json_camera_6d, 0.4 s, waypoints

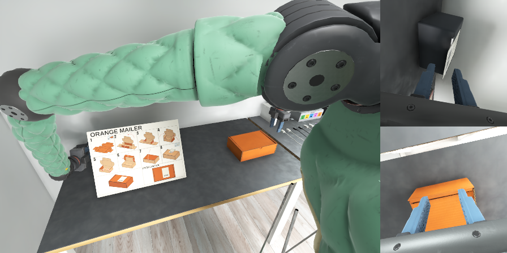R 513 8 1079, 0 85 52, 33 49 -80, 48. L -543 134 977, 9 -28 96, 3 -96 -28, 30. Base. Camera 700, 1 -86 -51
{"right": {"position": [0.513, 0.008, 1.079], "rotation": [0.942, -0.171, 0.288, 0.335, 0.492, -0.804], "gripper": 0.048}, "left": {"position": [-0.543, 0.134, 0.977], "rotation": [-0.996, -0.052, 0.077, 0.028, -0.959, -0.280], "gripper": 0.030}, "base": [0.000, 0.000, 0.000]}

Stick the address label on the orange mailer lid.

{"right": {"position": [0.513, 0.008, 1.079], "rotation": [0.942, -0.171, 0.288, 0.335, 0.492, -0.803], "gripper": 0.048}, "left": {"position": [-0.538, 0.117, 1.008], "rotation": [-0.996, -0.052, 0.077, 0.028, -0.959, -0.281], "gripper": 0.024}, "base": [0.000, 0.000, 0.000]}
